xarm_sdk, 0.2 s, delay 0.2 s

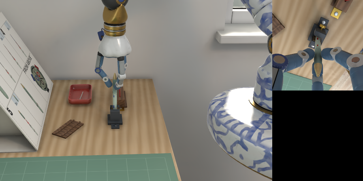R 474 191 126, 1 0 -100, -81 -58 0, 14, tips 0 -14 147, 13 7 146, -13 7 147. Camera -218 1006 616, 54 -72 -43, -79 -61 2
arm.set_servo_cartesian([473.7, 190.8, 126.4, -179.7, -0.2, -54.3])
arm.set_gripper_position(82)
arm.move_thumb(0.0, -14.2, 146.8)
arm.move_index(13.2, 7.5, 146.5)
arm.move_middle(-13.1, 7.4, 146.8)

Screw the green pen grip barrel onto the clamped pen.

arm.set_servo_cartesian([474.1, 190.7, 126.0, -179.7, -0.2, -54.4])
arm.set_gripper_position(0)
arm.move_thumb(0.0, -6.2, 143.5)
arm.move_index(4.6, 2.6, 142.6)
arm.move_middle(-3.0, 1.9, 142.4)
